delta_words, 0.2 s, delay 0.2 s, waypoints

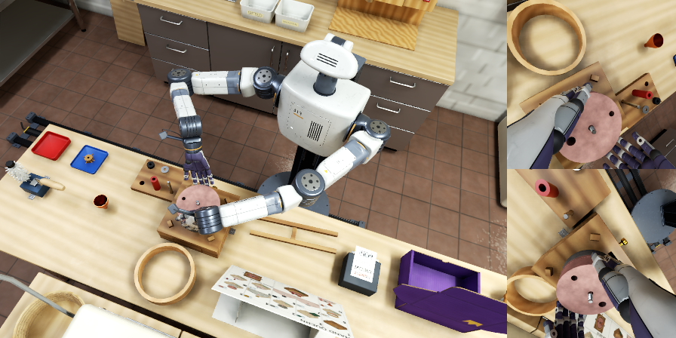R -178 1070 571, -4 36 -93, 18 92 35, 30, tips 55 104 74, 27 143 97, 4 155 100, -18 144 98, -40 123 85. L -155 1072 522, -5 42 91, 38 -83 41, 29, tips 56 -104 74, 26 -144 97, 5 -153 102, -17 -146 97, -40 -122 85. Base. Camera 2134, 3 85 52, 100 -4 0

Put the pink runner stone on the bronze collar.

R up 6 near 3 tipnear 5 cw 2 tipleft 1 close 17t500500500i500501500m501470524r503481516l500500500 L right 1 up 4 away 21 tipaway 5 cw 1 tipright 1 close 15t501501501i500501500m497525520r503527521l500499499 B500499500
